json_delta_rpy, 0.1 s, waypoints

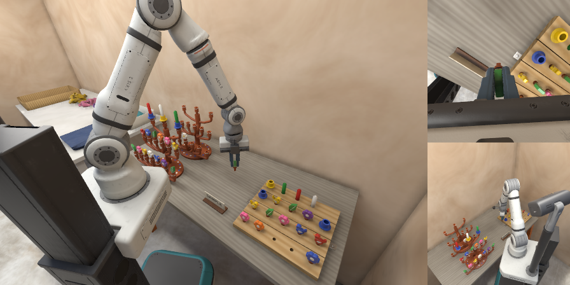R 276 -355 168, 0 -1 -100, 18 -98 1, 11. Base. Camera -350 -426 667, 82 20 -53, 19 -98 -8

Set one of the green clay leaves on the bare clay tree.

{"arm": {"position": {"x": 41.4, "y": 41.2, "z": 19.9}, "rotation": {"roll": 0.4, "pitch": -0.4, "yaw": -13.7}, "grip": 0.00}, "base": {"forward": 0.9, "left": 0.0, "turn_left": 0.0}}
